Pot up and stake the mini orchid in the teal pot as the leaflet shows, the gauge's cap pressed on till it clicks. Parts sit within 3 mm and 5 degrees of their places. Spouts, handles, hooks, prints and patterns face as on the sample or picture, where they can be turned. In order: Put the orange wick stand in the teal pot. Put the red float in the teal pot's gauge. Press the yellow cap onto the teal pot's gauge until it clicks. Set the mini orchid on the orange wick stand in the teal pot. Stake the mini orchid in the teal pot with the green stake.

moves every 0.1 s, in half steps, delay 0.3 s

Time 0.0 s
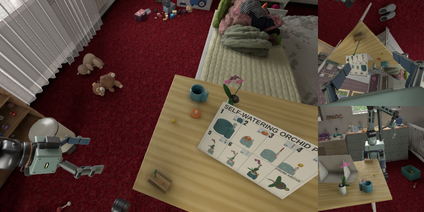C560 R436640285563576517440535572138e436556202

hold
B500501499
B500504497
B501507495
B501511493
B501515490
B501518487
B502521485
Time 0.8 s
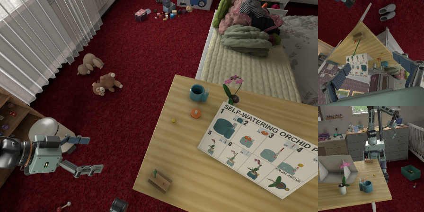C560 R435640285563576516440535572138e435556203

B502524483
B503527480
B503529479
B503532477
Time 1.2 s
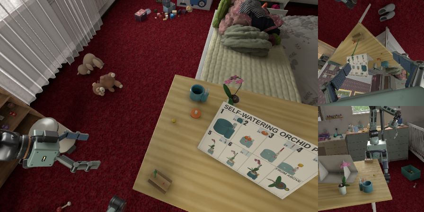C560 R432640290564576513443535575138e427556209

B503534476
B503535475
B504537474
B504538473
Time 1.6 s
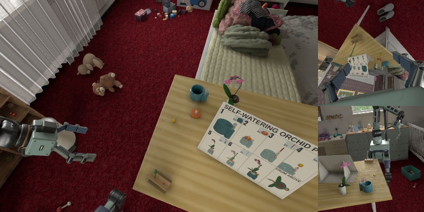C560 R428641297565576509448535578138e417556216

B504538473
B503538472
B504539472
B504538473
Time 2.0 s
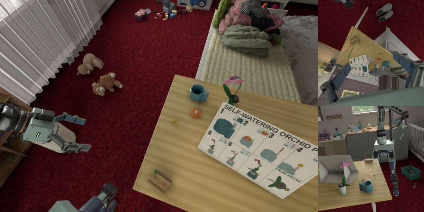C560 R423641305565576505454535582138e408556224

B504537473
B503536474
B503535475
B503534476
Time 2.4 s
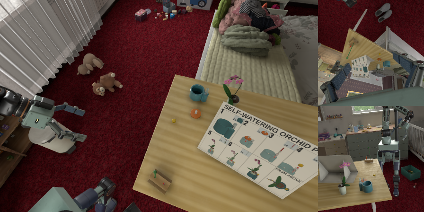C560 R419641315565576498462535586138e395556238

B503531478
B503529480
B503526481
B502523483
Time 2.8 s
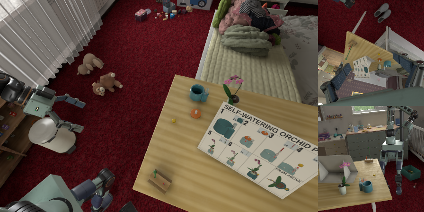C560 R416641323565576494468535588138e388556246

B501521485
B501517488
B501514490
B501510493
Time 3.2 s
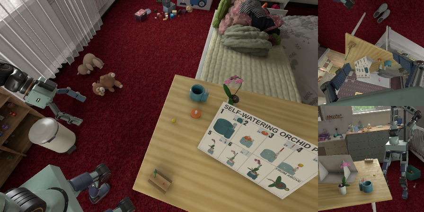C560 R414641331565576490473535590138e380556256

B501507495
hold
hold
B501502498
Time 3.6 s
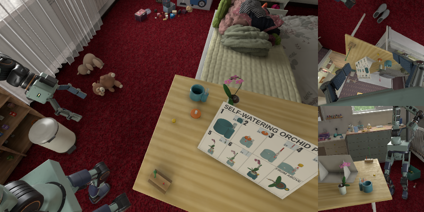C560 R413641334564576488476535590138e378556260

B501505496
B502508494
B503509492
B504511490
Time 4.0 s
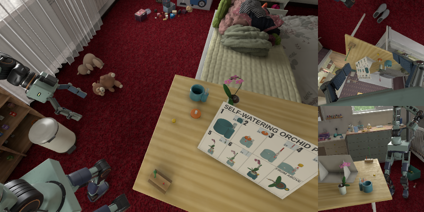C560 R413640335564576488476535591138e378556261

B505513488
B506515487
B506517485
B506519483
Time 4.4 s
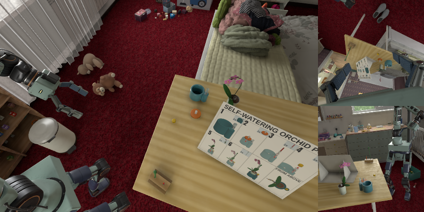C560 R414641337564576486478535591138e377556264

B507521482
B508522480
B509524478
B510526477
